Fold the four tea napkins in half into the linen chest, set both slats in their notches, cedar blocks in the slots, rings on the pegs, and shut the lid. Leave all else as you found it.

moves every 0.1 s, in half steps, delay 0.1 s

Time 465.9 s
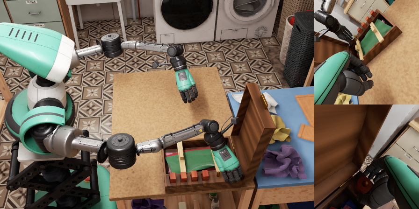C544 R564770441519598510544500410043t515518624i521576626m504575625r488573621l472575610e464716428 L524753528525597497489506599003t515462625i521444625m504444625r488443621l473441609e439719589

hold
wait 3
R500482500
R498464500
R490456500500498500500
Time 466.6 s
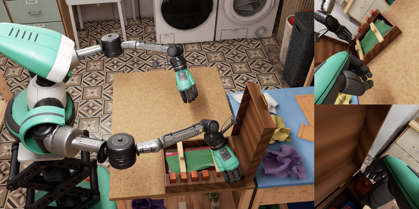C544 R565767441519598510544500410043t515518624i521576626m504575625r488576621l472578610e464715428 L525753528524597497489506599003t515462625i521444625m504444625r488443621l473441609e439719589

R480460500500494500500
R465466498500488500500
R453472500500484500500
R445476500500484500500
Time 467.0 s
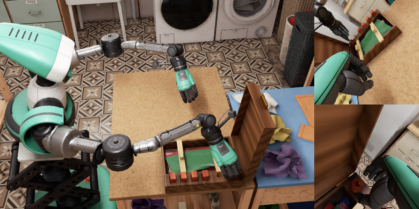C544 R559760441518598510550500413043t515518624i521576626m504575625r488576621l472578610e460712418 L525753528524597497489506599003t515462625i521444625m504444625r488443621l473441609e439719589

R445480502500482500500
R452488503500478502500e466494449
R460494505500474502500e467496455
R464498504500472502500e468500459
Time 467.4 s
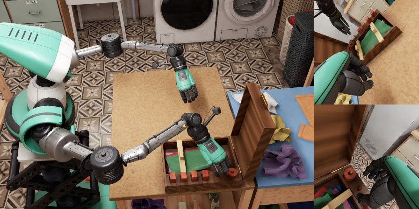C544 R549756442517598513562500421043t515518624i521576626m504575625r488576621l472578610e452711407 L524753528525597497489506599003t515462625i521444625m504444625r488443621l473441609e439719589

R462498505500470502500e466502459
R462496505500468500500
R458498504500468500500
R458498504500468500500
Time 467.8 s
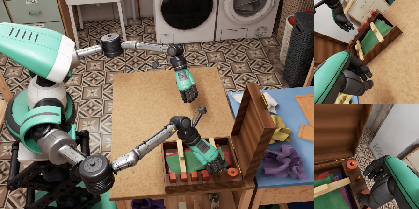C544 R541756443513598516578499437043t515518624i521576626m504575625r488576621l472578610e445712399 L524753528525597497489506599003t515462625i521444625m504444625r488443621l473441609e439719589

R460496505500468500500
R458496506500468502500
R456496506500466502500
R456498506500466500500
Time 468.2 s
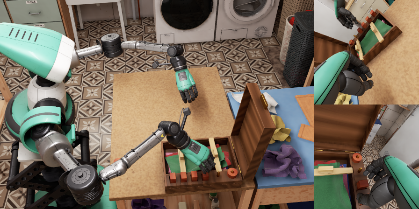C544 R532755445509598518590500457043t515518624i521576626m504575625r488576621l472578610e437714392 L524753528524597497489506599003t515462625i521444625m504444625r488443621l473441609e439719589

R456498506500466500500
R456498506500464502500
R457500508500464502500
R457500510502464500500
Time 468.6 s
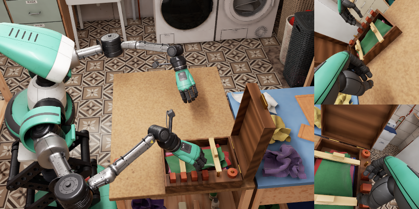C544 R522755446504598520598500482043t515518624i521576626m504575625r488576621l472578610e429717386 L524753528525597497489506599003t515462625i521444625m504444625r488443621l473441609e439719589

R459500510502462500500
R459498510500462500500
R457500512500464502500
R457500512500464502500
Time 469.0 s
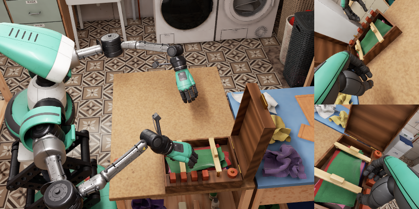C544 R514755448500598521600499506043t515518624i521576626m504575625r488576621l472578610e423718384 L524753528525597497489506599003t515462625i521444625m504444625r488443621l473441609e439719589

R457500510500462500500
R457498510500462500500
R457500512500462502500
R457500512500462502500
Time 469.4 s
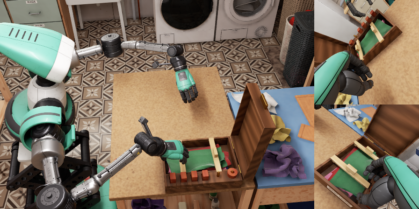C544 R504755451493598519594500535043t515518624i521576626m504575625r488576621l472578610e417720382 L524753528525597497489506599003t515462625i521444625m504444625r488443621l473441609e439719589

R457500512500462500500
R457498510500464500500
R457500512500464500500
R457502512500464502500
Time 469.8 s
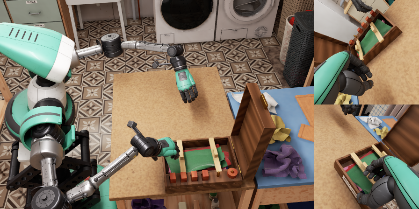C544 R496755453489598517582500557043t515518624i521576626m504575625r488576621l472578610e415721381 L524753528525597497489506599003t515462625i521444625m504444625r488443621l473441609e439719589

R457504512500464502500
R458506514500464502500
R456508514500464500500
R456510514500464500500
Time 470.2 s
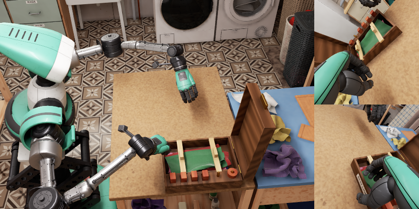C544 R487756455484598514565500576043t515518624i521576626m504575625r488576621l472578610e413721380 L524753528525597497489506599003t515462625i521444625m504444625r488443621l473441609e439719589

R456510514500466500500
R456510514500468502500
R456510514500468502500
R460508513498468500500
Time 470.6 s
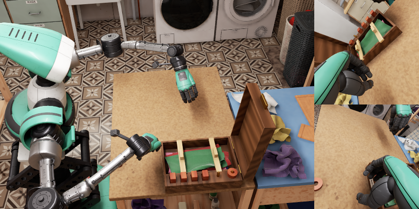C544 R476758459481598509541500591043t515518624i521576626m504575625r488576621l472578610e412721380 L524753528525597497489506599003t515462625i521444625m504444625r488443621l473441609e439719589

R460508513498468500500
R460508513500470500500
R462508513500470500500
R464508513500472502500
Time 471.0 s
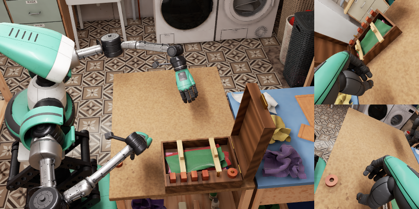C544 R468760461480598504519500598043t515518624i521576626m504575625r488576621l472578610e413721380 L524753528525597497489506599003t515462625i521444625m504444625r488443621l473441609e439719589

R464510513500472502500
R463520511500474500500
R465528508500476500500
R465532508500476500500
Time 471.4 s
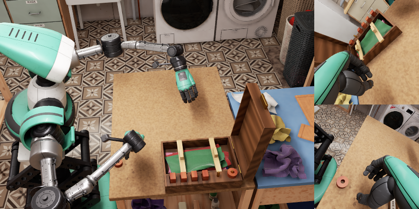C544 R460763464480598500499500600043t515518624i521576626m504575625r488576621l472578610e414721381 L524753528525597497489506599003t515462625i521444625m504444625r488443621l473441609e439719589

R467530510500476500500
R469528510500478500500
R471526509500482500500
R473526507500482500500
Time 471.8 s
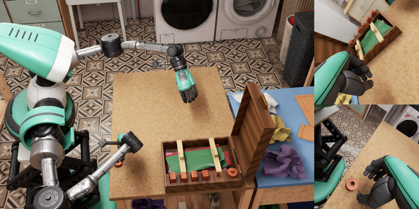C544 R454769465480598497484500599043t515518624i521576626m504575625r488576621l472578610e416721381 L524753528525597497489506599003t515462625i521444625m504444625r488443621l473441609e439719589

R477522506500484500500
R485512505
R494504501500496500500
hold
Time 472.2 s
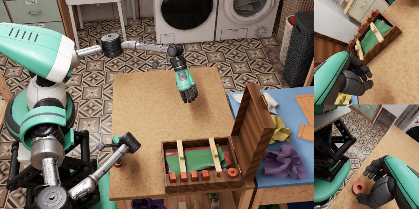C544 R449774466480598495474500596043t515518624i521576626m504575625r488576621l472578610e417722381 L524753528525597497489506599003t515462625i521444625m504444625r488443621l473441609e439719589

hold
R500504500t500498500i500502499m500502500r500502500l500502500
R500510500t500496500i500505499m500505500r500505500l500505500
R500516500t500496500i500504500
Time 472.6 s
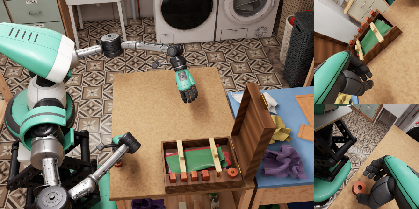C544 R449774466480598494473500596043t515517624i521576626m504576625r488576621l472579610e417722382 L524753528525597497489506599003t515462625i521444625m504444625r488443621l473441609e439719589

R500520500
R500520500
R500520500
R500520500
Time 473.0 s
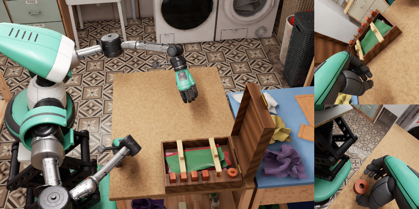C544 R449778466480598494473500596051t515514624i521580626m504580625r488580621l472583610e417722382 L524753528525597497489506599003t515462625i521444625m504444625r488443621l473441609e439719589

R498520500
R500518500
R500514500
R500508500
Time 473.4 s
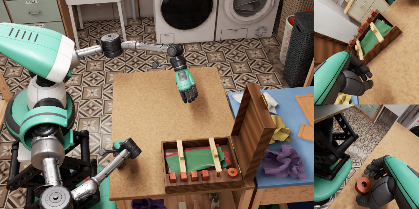C544 R449783466480598494473500596051t515514624i521580626m504580625r488580621l472583610e418723382 L524753528525597497489506599003t515462625i521444625m504444625r488443621l473441609e439719589

hold
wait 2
Rt500506500i500495500m500495500r500495500l500497500
hold
Rt500506500i500495500m500495500r500495500l500497500
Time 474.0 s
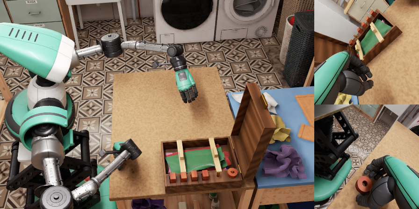C544 R449783466480598494473500596046t515516624i521577626m504578625r488578621l472581610e418723382 L524753528525597497489506599003t515462625i521444625m504444625r488443621l473441609e439719589

Rt500504500i500494500m500495500r500495500l500497500
Rt500504500i500494500m500495500r500495500l500497500
Rt500504500i500494500m500495500r500495500l500497500
Rt500501500i500497500m500495500r500496500l500497500
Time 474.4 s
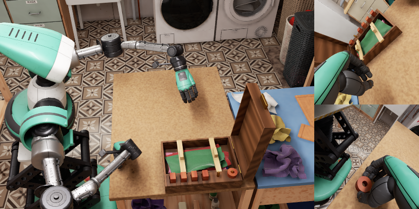C544 R449783466480598494473500596035t515521624i521571626m504572625r488572621l472578610e418723382 L524753528525597497489506599003t515462625i521444625m504444625r488443621l473441609e439719589

Rt500499500i500499500m500495501r500496500l500497500
Rm500495500r500496500l500497500
Rt500506499i500496499m500500499r500495500l500493500
Rt501514497i500493498m500500498l500491500
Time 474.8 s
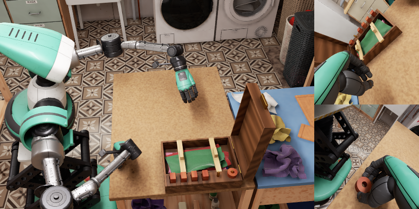C544 R449783466480598494473500596034t515520625i521570626m504567626r488567621l472574610e418723382 L524753528525597497489506599003t515462625i521444625m504444625r488443621l473441609e439719589

Rt501518496i500491498m500499499
Rm501497499
Rt502514497i499490498
Rm500496499
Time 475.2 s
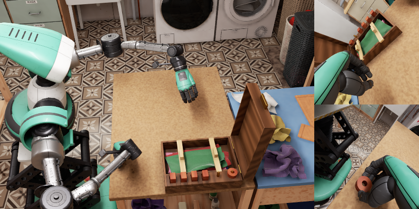C544 R449783466480598494473500596030t514524624i522570626m504569625r488563621l472566610e418723382 L524753528525597497489506599003t515462625i521444625m504444625r488443621l473441609e439719589

Ri499489497
hold
hold
Rt502515497
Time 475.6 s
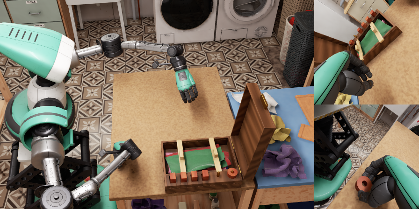C544 R449783466480598494473500596030t515523624i521570626m504568625r488563621l472565610e418723382 L524753528525597497489506599003t515462625i521444625m504444625r488443621l473441609e439719589

Rm501496499
Rt502516497
Rt502516496i499489497
hold
R500490500
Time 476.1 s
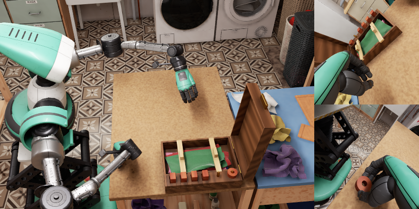C544 R449783466480598494473500596030t515524624i521570625m504568625r488563621l472565610e418723382 L524753528525597497489506599003t515462625i521444625m504444625r488443621l473441609e439719589

R500472500
R502458500500504500500
R508456499500508500500
R517458495500512500500
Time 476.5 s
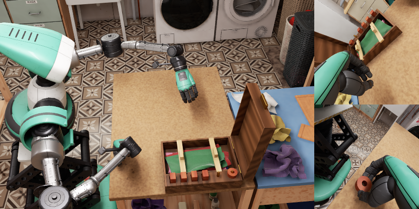C544 R450777466480598495475500597030t515524624i521570625m504568625r488563621l472565610e417722381 L524753528525597497489506599003t515462625i521444625m504444625r488443621l473441609e439719589

R525460493500516502500
R531460490500522502500
R535460490500524500500
R537458489500526500500
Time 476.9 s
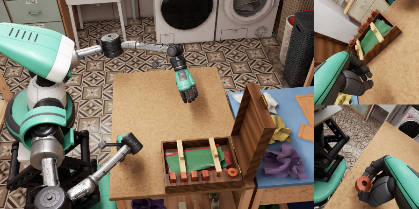C544 R455769465479598498488500599030t515524624i521570625m504568625r488563621l472565610e415721381 L524753528525597497489506599003t515462625i521444625m504444625r488443621l473441609e439719589

R539456489500528500500
R539464489500528500500
R538478487500528500500
R536488485500530500500
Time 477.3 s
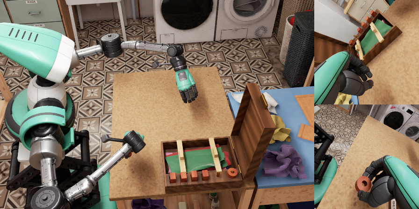C544 R463761462479598502508500600030t515524624i521570625m504568625r488563621l472565610e414721381 L524753528525597497489506599003t515462625i521444625m504444625r488443621l473441609e439719589

R536492483500532500500
R536492483500532500500
R538490485500532498500
R540490485500534498500
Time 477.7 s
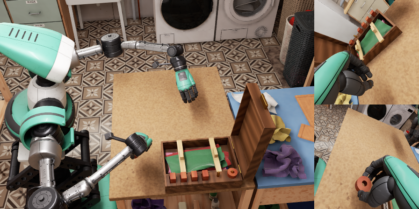C544 R470759460479598506528500596030t515524624i521570625m504568625r488563621l472565610e412721380 L524753528525597497489506599003t515462625i521444625m504444625r488443621l473441609e439719589

R540490483500534500500
R540490483500534500500
R541490482500536500500
R541490482500536498500
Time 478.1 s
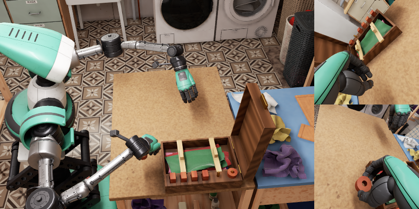C544 R480757456482598511554500584030t515524624i521570625m504568625r488563621l472565610e411721380 L524753528525597497489506599003t515462625i521444625m504444625r488443621l473441609e439719589

R541488482500536498500
R541490482500536500500
R542492484500536500500
R540494487500538498500
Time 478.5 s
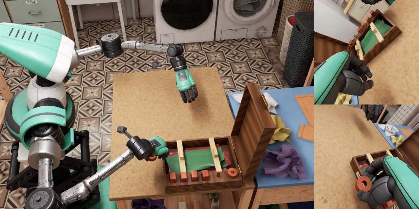C544 R488755452485598515572500570030t515524624i521570625m504568625r488563621l472565610e411720380 L524753528525597497489506599003t515462625i521444625m504444625r488443621l473441609e439719589

R538496487500538498500
R536500487500538500500
R538500487500538500500
R538498487500538498500
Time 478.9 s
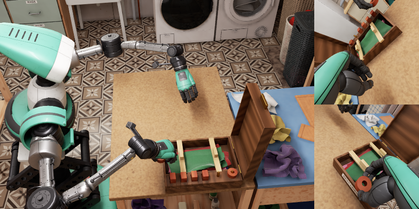C544 R498755449490598519590500544030t515524624i521570625m504568625r488563621l472565610e413720380 L524753528525597497489506599003t515462625i521444625m504444625r488443621l473441609e439719589

R538498487500538498500
R538498487500538500500
R539500489500538500500
R537500489500536500500
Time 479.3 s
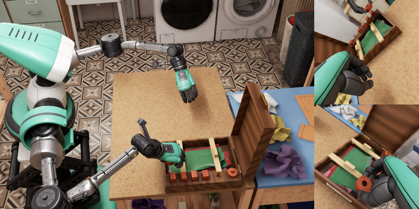C544 R507755447496598521598500518030t515524624i521570625m504568625r488563621l472565610e417720382 L524753528525597497489506599003t515462625i521444625m504444625r488443621l473441609e439719589

R536500487500536498500m500495498
R536498487498536498500
R537498489500536500500
R537498489500536500500e532490510
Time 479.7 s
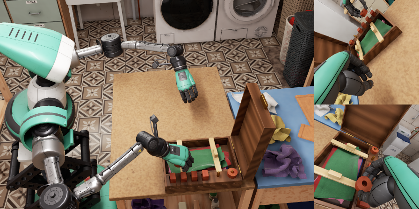C544 R514755444501598521600500494030t515524624i521570625m504568625r488563621l472565610e421720383 L524753528525597497489506599003t515462625i521444625m504444625r488443621l473441609e439719589

R535500490500536500500
R535498492500536498500
R535504494498534500500
R538502497498532500500
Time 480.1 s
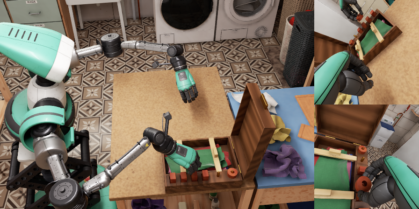C544 R522755442506598520595500468030t515524624i521570625m504568625r488563621l472565610e428718386 L524753528525597497489506599003t515462625i521444625m504444625r488443621l473441609e439719589

R538502499500532500500
R536502499500532498500
R534502498500530498500
R532502498500530500500
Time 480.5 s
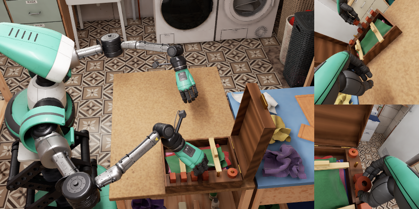C544 R531756441512598518583500445030t515524624i521570625m504568625r488563621l472565610e439718393 L524753528525597497489506599003t515462625i521444625m504444625r488443621l473441609e439719589

R532500498500528500500e536490530
R533500500500528500500
R530500499500526500500
R528502499498524500500
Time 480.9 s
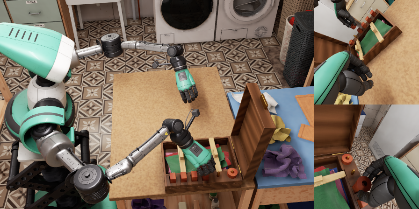C544 R538756441515598515570501428030t515524624i521570625m504568625r488563621l472565610e446716399 L524753528525597497489506599003t515462625i521444625m504444625r488443621l473441609e439719589

R526502497498524498500
R528506499500522498500
R533514500500520500500
R535520500500518500500t500516496
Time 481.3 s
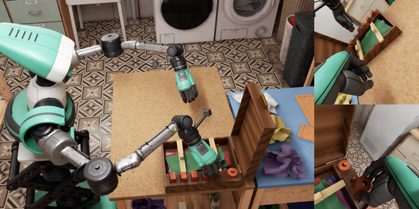C544 R543757440517598512558500419030t515524624i521570625m504568625r488563621l472565610e451716404 L524753528525597497489506599003t515462625i521444625m504444625r488443621l473441609e439719589

R535524500500518500500
R527518501500512500500
hold
R502500500500502498500
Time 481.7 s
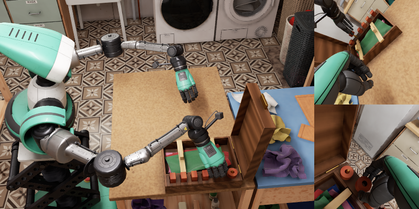C544 R551762440517598510548501412030t514524624i521570625m504568625r488563621l472565610e457718412 L525753528525597497489506599003t515462625i521444625m504444625r488443621l473441609e439719589

hold
hold
R498502500
R498504498
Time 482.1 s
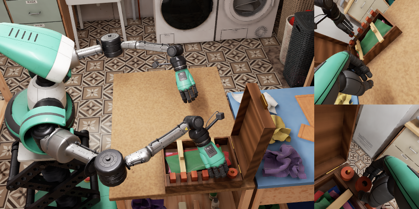C544 R551762440518598510548500412030t514524624i521570625m504568625r488563621l472565610e457718412 L524753528525597497489506599003t515462625i521444625m504444625r488443621l473441609e439719589

R500506498
R500506500
R500508500
R498508500t502516496
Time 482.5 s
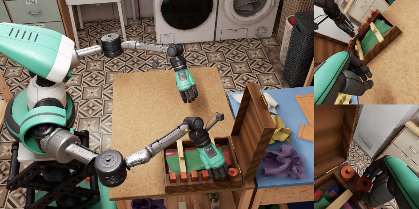C544 R551763440518598510548500412030t514524624i521570625m504568625r488563621l472565610e457718412 L524753528525597497489506599003t515462625i521444625m504444625r488443621l473441609e439719589

R498508500
R500510500
R500510500
R500510500e500496500
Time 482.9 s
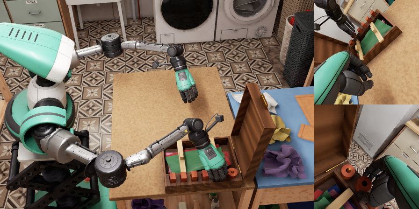C544 R551765440518598510548500412030t515524624i521570625m504568625r488563621l472565610e456719412 L524753528525597497489506599003t515462625i521444625m504444625r488443621l473441609e439719589

R500508500
R500508500
R498508500
R498508500
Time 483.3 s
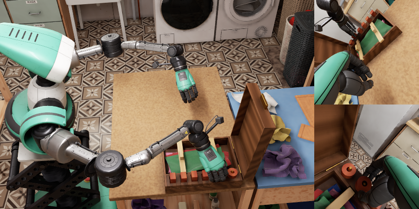C544 R551768440518598510548500412030t515524624i521570625m504568625r488563621l472565610e457719412 L524753528525597497489506599003t515462625i521444625m504444625r488443621l473441609e439719589

R500506500
R500506500
hold
hold
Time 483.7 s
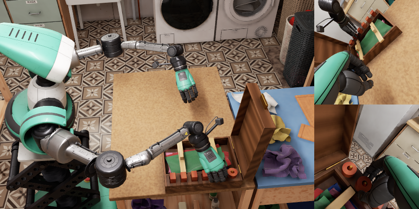C544 R551769440518598510548500412030t515524624i521570625m504568625r488563621l472565610e457719412 L524753528525597497489506599003t515462625i521444625m504444625r488443621l473441609e439719589

hold
Rt501508498i500494499m500498499
Rt500499500i500499500m500499500
Ri500501500m500501500r500501500l500501500
Rt500499500i500502500m500502500r500502500l500502500
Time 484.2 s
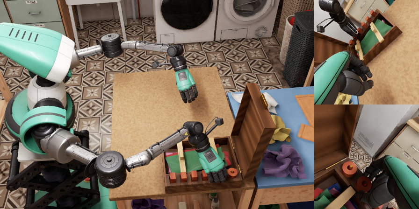C544 R551769440518598510548500412032t514522624i521570626m504568625r488563621l472565610e457720412 L524753528525597497489506599003t515462625i521444625m504444625r488443621l473441609e439719589

Rt500499500i500503500m500503500r500503500l500503500
Rt500498500i500503500m500503500r500504500l500504500
Rt500497500i500503500m500505500r500509500l500508500
Rr500509500l500510500
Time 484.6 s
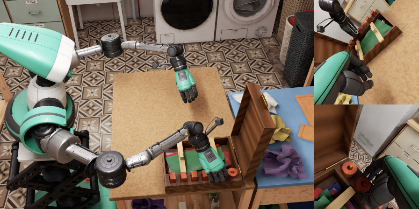C544 R551769440518598510548500412037t514521624i521573626m504571625r488567621l472569610e457720412 L524753528525597497489506599003t515462625i521444625m504444625r488443621l473441609e439719589

hold
Rt501499500
hold
hold
hold
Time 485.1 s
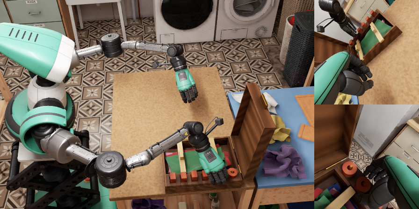C544 R551769440518598510548500412042t515518624i521575626m504575625r488575621l472578610e457720412 L524753528525597497489506599003t515462625i521444625m504444625r488443621l473441609e439719589

hold
R500482500t500495500i500506500m500506500r500506500l500505500
R498466500t500491500i500509500m500509500r500509500l501506500
R498454500500498500500l501505500
R498452500498496500500r500504500l500504499
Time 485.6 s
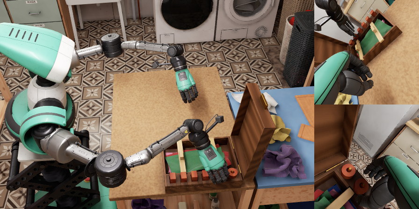C544 R550763440518598510548500412057t515511624i521583626m504583625r488583621l473584610e456718412 L524753528525597497489506599003t515462625i521444625m504444625r488443621l473441609e439719589

R497452505496490499500
R496456509492482499500
R496454511490478500500l500501500
R496454511490476500500
